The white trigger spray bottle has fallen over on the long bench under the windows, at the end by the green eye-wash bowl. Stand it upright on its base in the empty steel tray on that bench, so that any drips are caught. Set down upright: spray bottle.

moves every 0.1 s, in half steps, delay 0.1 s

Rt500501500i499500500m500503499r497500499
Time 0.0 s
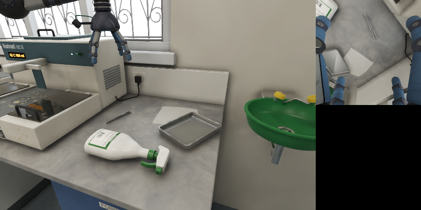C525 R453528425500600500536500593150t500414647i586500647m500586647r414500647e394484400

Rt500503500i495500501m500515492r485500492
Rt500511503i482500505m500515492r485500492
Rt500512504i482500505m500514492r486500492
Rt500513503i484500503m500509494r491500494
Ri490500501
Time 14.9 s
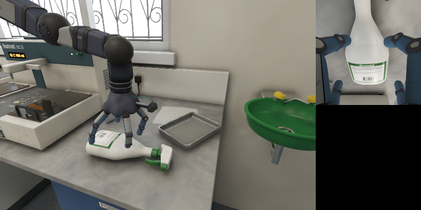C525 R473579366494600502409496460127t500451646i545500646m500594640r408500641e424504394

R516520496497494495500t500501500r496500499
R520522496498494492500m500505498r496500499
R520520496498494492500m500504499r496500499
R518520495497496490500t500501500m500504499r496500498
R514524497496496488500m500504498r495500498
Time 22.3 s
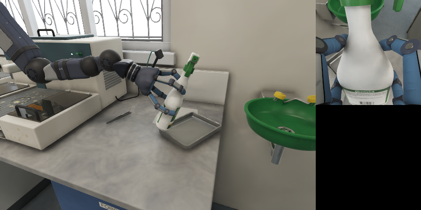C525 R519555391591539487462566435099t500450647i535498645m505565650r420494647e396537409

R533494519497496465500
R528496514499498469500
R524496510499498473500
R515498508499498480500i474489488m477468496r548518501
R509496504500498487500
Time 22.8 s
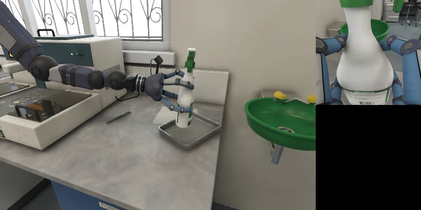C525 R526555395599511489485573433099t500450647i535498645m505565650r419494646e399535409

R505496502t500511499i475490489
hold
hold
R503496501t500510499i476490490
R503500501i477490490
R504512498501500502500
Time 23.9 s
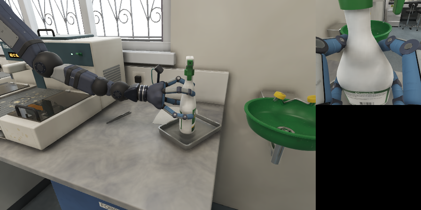C525 R527563395599509490486574434099t500451647i534497645m504566649r418495646e404531409

R503516501i478491491
R502510499
hold
R500504500
Rm480467497
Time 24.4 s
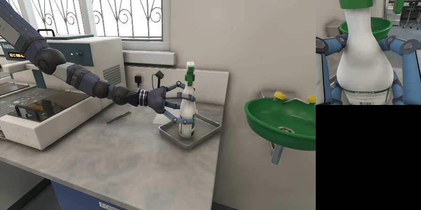C525 R528566395599509490486574434099t500451647i534497645m504566649r419495646e406529408

Ri478492491
Rt500495501i500498499m493493502r516506505
Rt500476498i515500503m500510499r485500494
Rt500476498m499516497
Rt500476496i515500502m498516496r485502493
R500502500t500496499i513501500m498516495r485502492
Rt500505501i512502499m498515494r491503496
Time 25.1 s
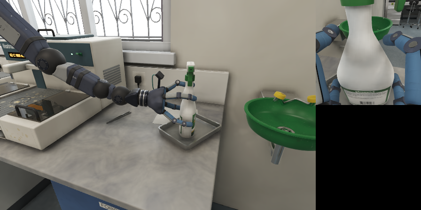C525 R528566395599510490486574434140t500424645i549497648m504580647r405495641e406529408

Rt500509502i512502499m497514495r495503498
R500500500t500506501i508502499m498511495r498503500
Rm498508496r500502500
Rt500502500m499508496
Rt500503500
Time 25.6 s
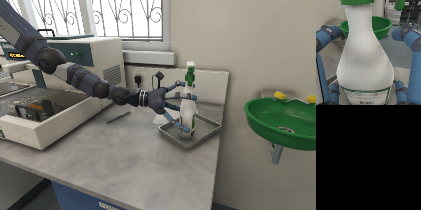C525 R528566395599510490486574434148t500433647i562499647m501597640r397499638e407529408

hold
hold
Rt500502499
hold
R498502501
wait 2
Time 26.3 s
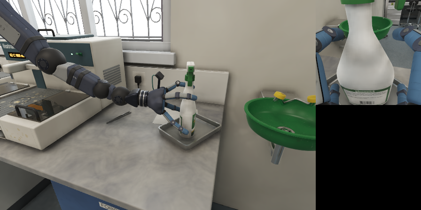C525 R527566395599510490486574434149t500437646i562500647m500603638r397499637e406529408

hold
R488498502
R472496504
R450492504500500504500
R439484505502500508500
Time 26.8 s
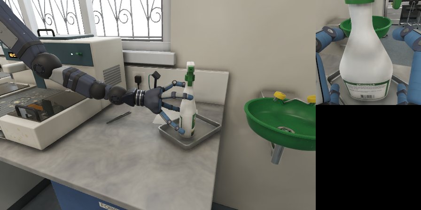C525 R522565396599511490485574434149t500437646i562500647m500603638r397500637e396537409

R433480507502500512500
R436472507501500515500
R438468506501500520500
R442468506502500524500
R454472504502500521500
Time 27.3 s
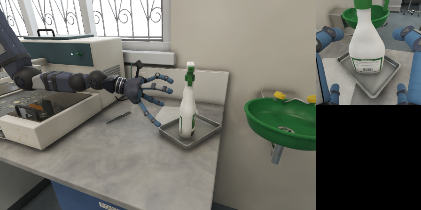C525 R503559398595529490472571436149t500437646i562500647m500603638r397500637e377546412

R468480504501500515500
R485490501500500509500
R496496502
hold
hold
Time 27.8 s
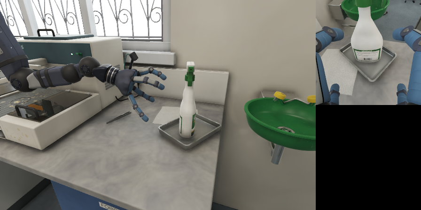C525 R499557399593536490466569436149t500437646i562500647m500603638r397500637e375546412

hold
hold
hold
hold
hold
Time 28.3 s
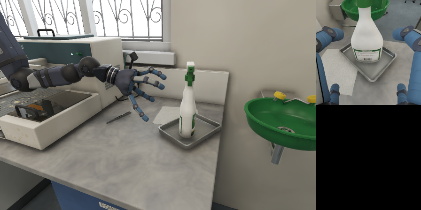C525 R499556399593536490466569436149t500437646i562500647m500603638r397500637e375546412

hold
hold
hold
hold
hold
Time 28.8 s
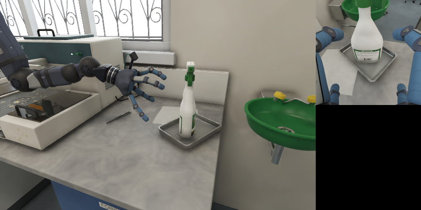C525 R499556399593536490466569436149t500437646i562500647m500603638r397500637e375546412

done
